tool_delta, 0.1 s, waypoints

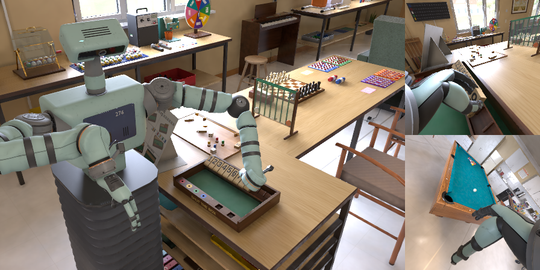R -185 592 631, 0 100 0, 68 0 -73, 81, tips 13 -10 103, 20 89 104, 5 90 105. L 216 890 1168, 42 79 44, 66 7 -75, 23, tips 12 -22 104, 20 -58 105, 5 -57 105. Base. Camera 973, 1 50 87, 100 -1 0

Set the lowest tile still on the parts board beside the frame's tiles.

R500500500500500500500t500500500i500500500m500500500 L501500498501501500503t500501500i500499500m500499500
